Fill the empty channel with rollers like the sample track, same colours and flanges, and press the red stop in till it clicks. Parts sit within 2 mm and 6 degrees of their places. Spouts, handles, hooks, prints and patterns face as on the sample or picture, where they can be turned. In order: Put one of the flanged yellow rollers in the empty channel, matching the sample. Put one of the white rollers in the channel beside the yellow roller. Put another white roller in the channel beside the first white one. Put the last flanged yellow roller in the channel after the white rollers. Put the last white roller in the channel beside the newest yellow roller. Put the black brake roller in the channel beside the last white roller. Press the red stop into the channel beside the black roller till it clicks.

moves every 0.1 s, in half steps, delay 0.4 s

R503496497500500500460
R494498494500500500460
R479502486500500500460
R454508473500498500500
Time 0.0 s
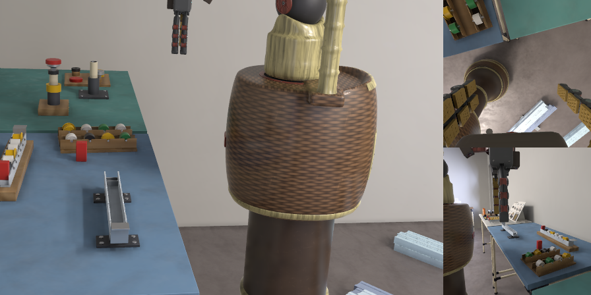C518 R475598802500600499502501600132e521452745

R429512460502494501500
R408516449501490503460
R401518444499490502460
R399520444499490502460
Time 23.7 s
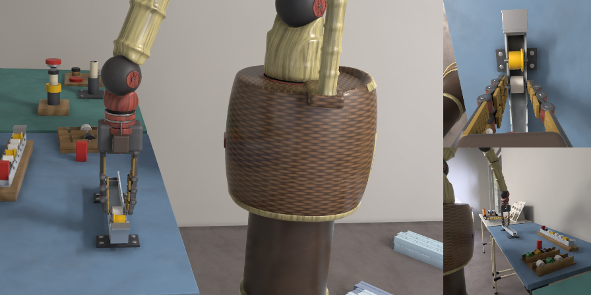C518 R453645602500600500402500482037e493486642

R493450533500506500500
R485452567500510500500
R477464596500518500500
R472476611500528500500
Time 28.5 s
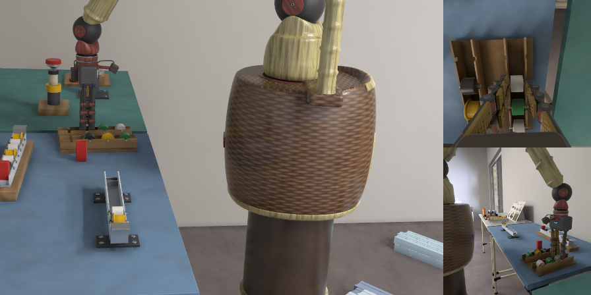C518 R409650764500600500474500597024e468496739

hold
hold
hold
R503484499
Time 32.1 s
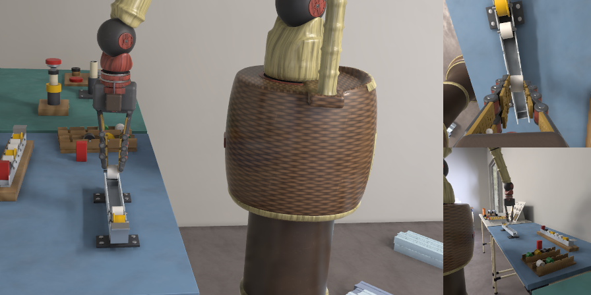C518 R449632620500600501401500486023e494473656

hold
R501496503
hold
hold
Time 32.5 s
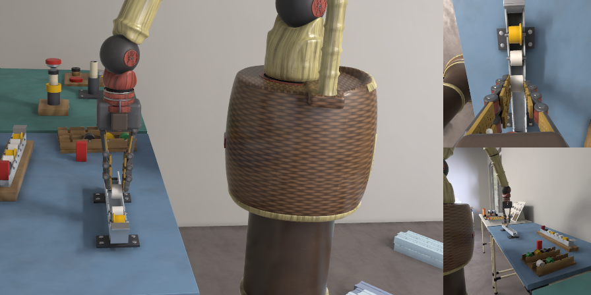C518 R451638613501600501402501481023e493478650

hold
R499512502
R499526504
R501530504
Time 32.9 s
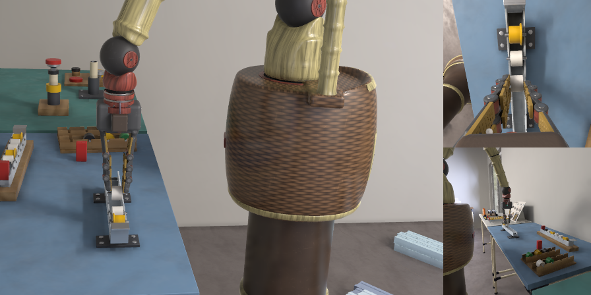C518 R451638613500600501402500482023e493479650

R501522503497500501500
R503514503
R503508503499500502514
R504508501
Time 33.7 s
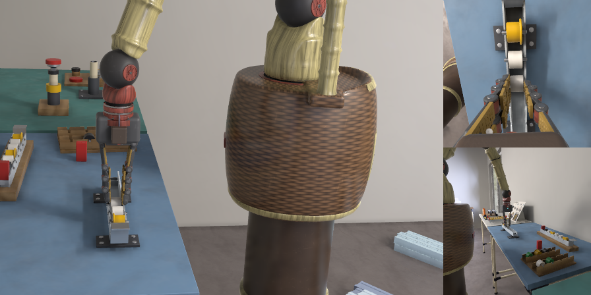C518 R450645613500600500402500482023e490484648

hold
hold
hold
hold
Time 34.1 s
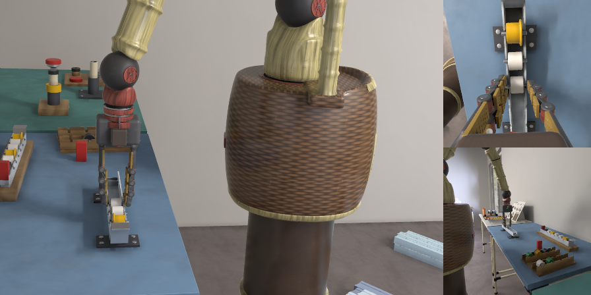C518 R450645613500600500402500482037e490484648

hold
hold
R501482503
R502466507500502500503
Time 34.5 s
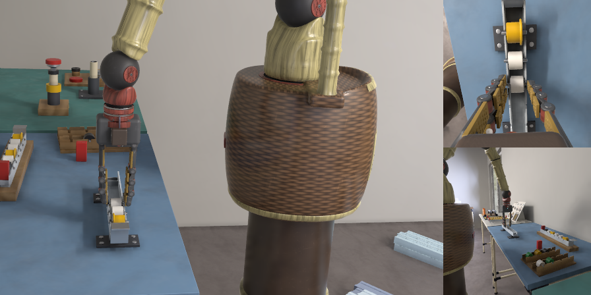C518 R450645613500600500402500482037e490484648

R496452528500504500500
R493452557500510500500
R487462586500520500500
R485476605500532500500
R482488612501538498500
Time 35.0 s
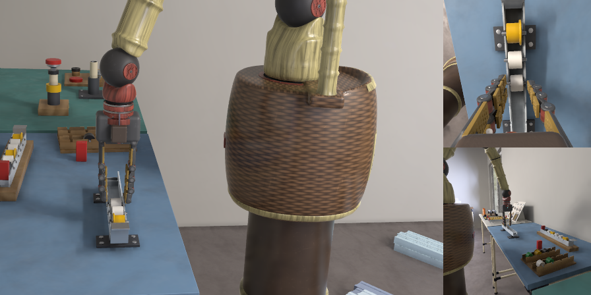C518 R450640615500600500401500483037e492480650

R481494614500538500500
R481496614500538500500
R483498615502538501500
R481496614502538501500
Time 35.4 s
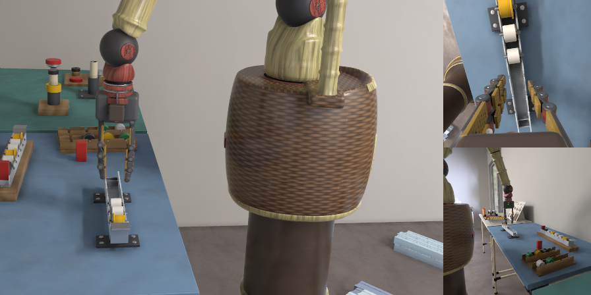C518 R447635634500600500400500502040e491474662

R483498615502538501500
R481498616502538501500
R483498617502538501500
R481496616502538501500
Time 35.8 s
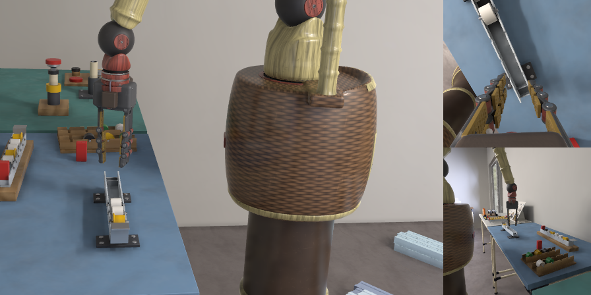C518 R443635657500600499404500528040e487471675

R483496617502540501500
R481496616503540499500
R481498614503538499500
R481498614502538501500
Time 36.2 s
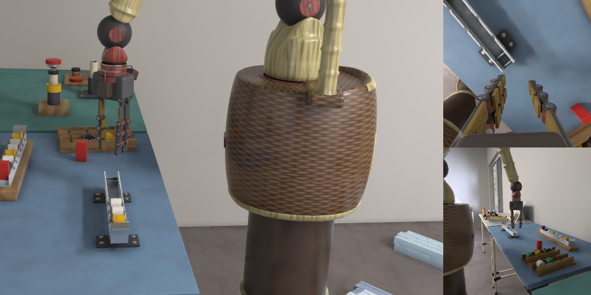C518 R439635680500600499415500552040e485471689

R483498617502538501500
R481496616502538501500
R481498616502538501500
R481498616502538501500
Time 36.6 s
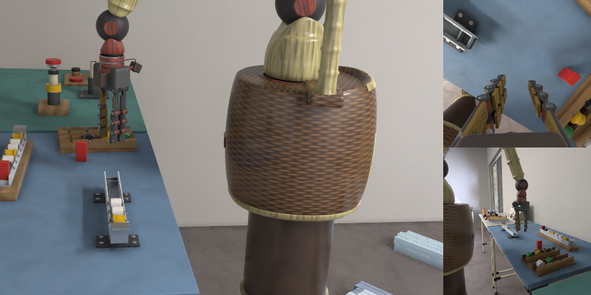C518 R435635699501600499429501571040e482471703

R481500616502538501500
R482508608502536501500
R484518596502532501500
R490524566502520501500
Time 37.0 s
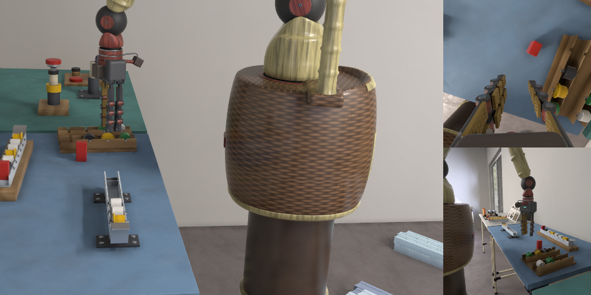C518 R431635722500600499451501587040e481473716

R494524536502510501500
R498514512
hold
hold
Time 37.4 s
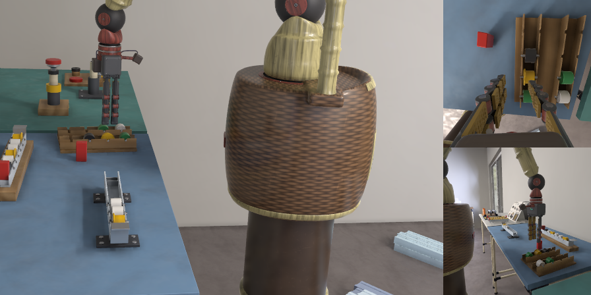C518 R427638744500600499473501596040e479478728

hold
hold
hold
hold
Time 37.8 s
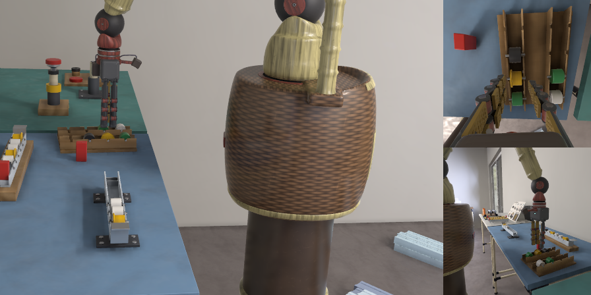C518 R427641746500600499475501597040e478480729

R501498496
R501498496
hold
Re485504499
hold
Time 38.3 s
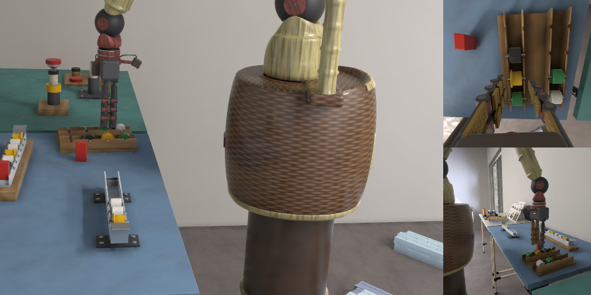C518 R427641746500600500474500597040e478480729

hold
R503520499
R503538497
R505542498
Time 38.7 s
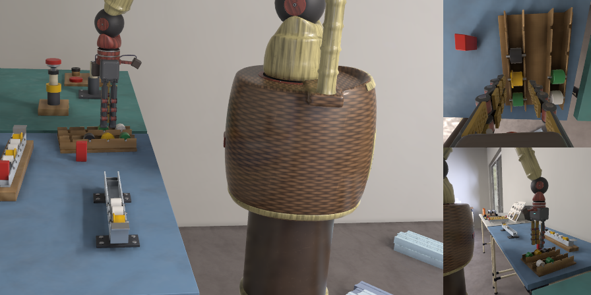C518 R427641746500600500474500597040e477480729

R501528498500500500478
R503516499
R503506499
hold
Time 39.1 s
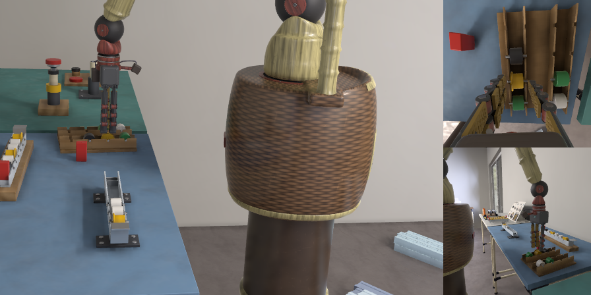C518 R427648745500600500474501597040e475485730

hold
hold
hold
hold
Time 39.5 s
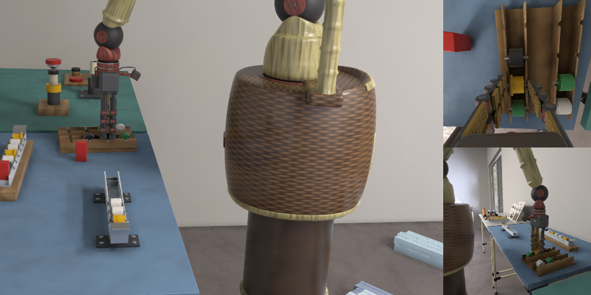C518 R427649745500600499474501597038e473486730

R503498499
R503498499500500500494
hold
hold
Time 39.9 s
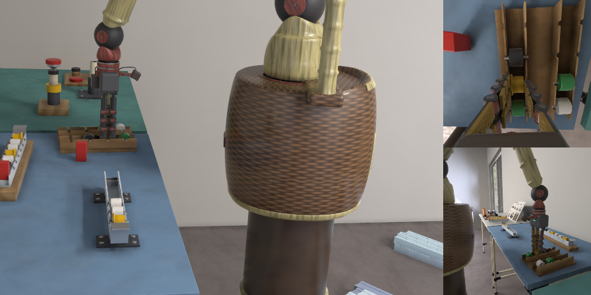C518 R427649745500600499474501597024e473486730

R503484499
R503466499
R503440491
R507424475500502500500
R513424443500514500500
R518438411500528500500
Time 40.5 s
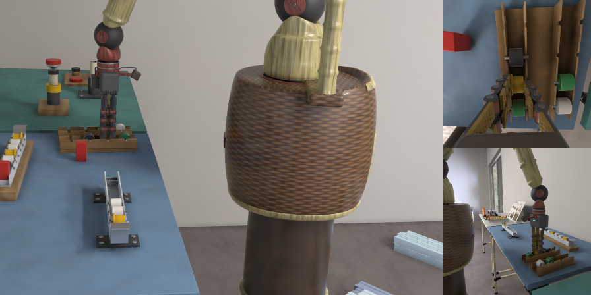C518 R427648745500600499474501597024e475485730

R520458388501540498500
R521474380498546499500
R522486381498548499500
R522492381498550499500
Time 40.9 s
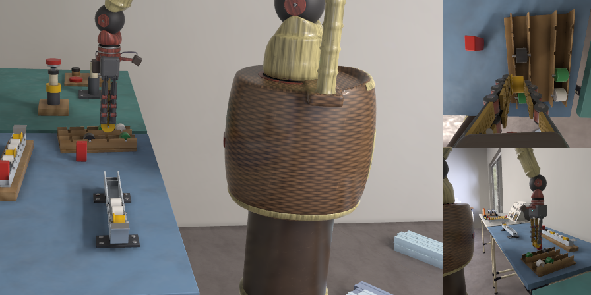C518 R428635738500600500481500598024e482473722

R522494381496550499500
R523496379496550501500
R523498379497550501500
R523498379497550501500
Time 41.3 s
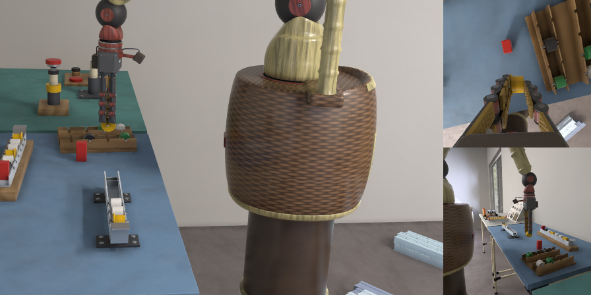C518 R433630712500600501516499599024e485468707

R522498381496550499500
R524498381496550499500
R522498381496550499500
R522498381497550501500
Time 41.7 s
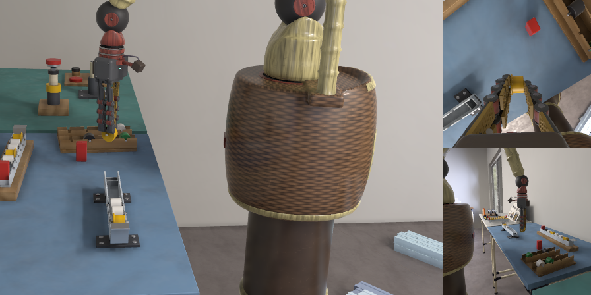C518 R436630690500600501545499589024e487467693

R522498381497552501500
R522498381497550501500
R522500381496550499500
R522504381496550499500
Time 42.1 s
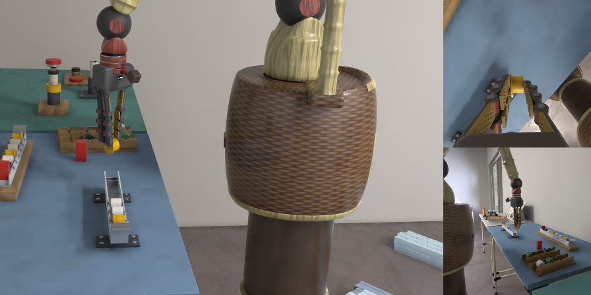C518 R441630666500600501573499569024e489468680

R520514386496546499500
R520524401498538499500
R515532433497522501500
R507532467
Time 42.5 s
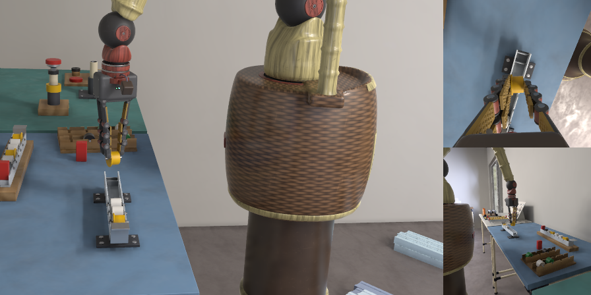C518 R445630642500600501592499539024e492470666

R503520492
hold
R501498503
hold
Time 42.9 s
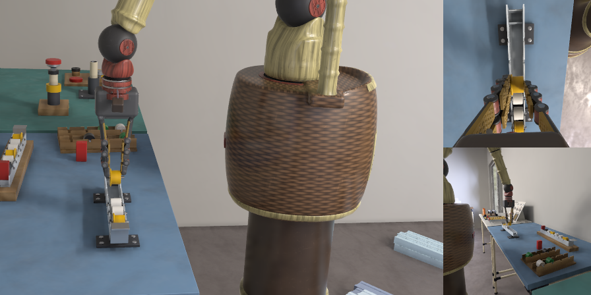C518 R448635625500600501598500519024e492476656

hold
hold
hold
R502496505
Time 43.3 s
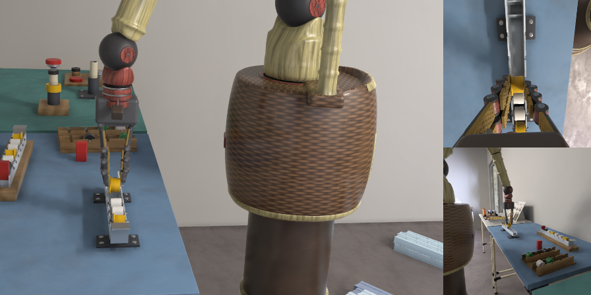C518 R448637624500600500598500518024e491477656

hold
hold
hold
R501510503
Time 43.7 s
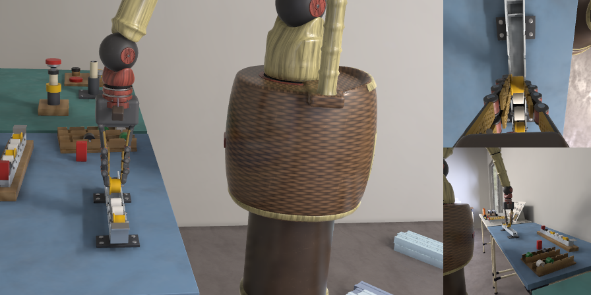C518 R448638624500600500598500519024e491477656

R502524505500502500500
R504528506
R501520503
R502514501
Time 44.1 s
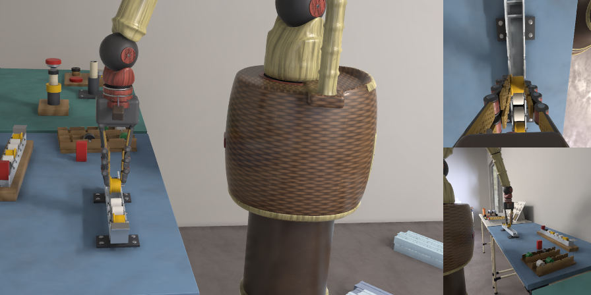C518 R448639625500600500598500519024e491477656

R502510501500500500513
R502504501
R501500503
hold
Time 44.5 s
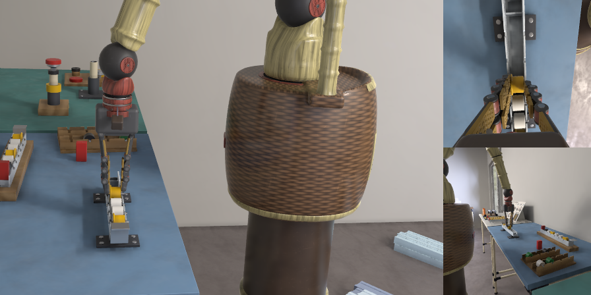C518 R448644625500600500598500518024e489481654

R503498503
hold
hold
hold
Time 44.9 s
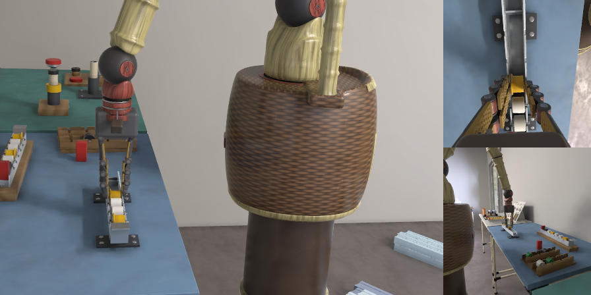C518 R448645625500600500598500518037e488482654

hold
R503482503
R502466507500500500503
R498452529500502500500
R497452556500508500500
R493462588500520500500
R490476607500530500500
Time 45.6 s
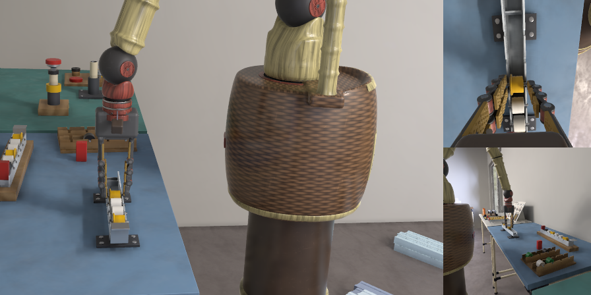C518 R448642625500600501598500518037e489480655

R490490615500534500500
R490496615500534500500
R492498616502536501500
R491498618502536501500
